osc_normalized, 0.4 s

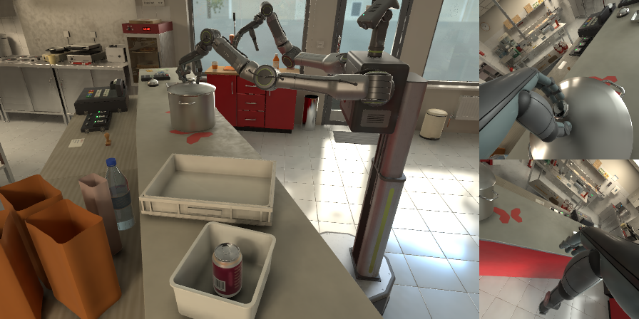R 689 -497 326, 0 0 -100, 100 0 0, 114, tips 18 -13 147, 25 124 148, 5 125 149, -15 125 145, -33 123 122. L 906 -18 237, 6 -8 -100, -99 14 -7, 50, tips 18 -21 148, 28 -88 149, 7 -89 149, -12 -49 71, -26 -48 64. Camera 445 1491 607, 12 -88 -46, -99 -14 0

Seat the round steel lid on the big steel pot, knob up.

[0.000, 0.000, 0.000, 0.000, 0.000, 0.000, -1.00, 0.000, 0.000, 0.000, 0.000, 0.000, 0.000, 0.000, 0.000, 0.000, 0.000, 0.000, 0.000, 0.000, 0.000, 0.000, -0.001, 0.000, 0.056, 0.000, 0.000, 0.000, 0.08, -0.001, -0.003, 0.006, 0.000, 0.000, 0.000, 0.000, 0.000, 0.000, 0.001, 0.015, 0.023, 0.000, 0.000, 0.011]
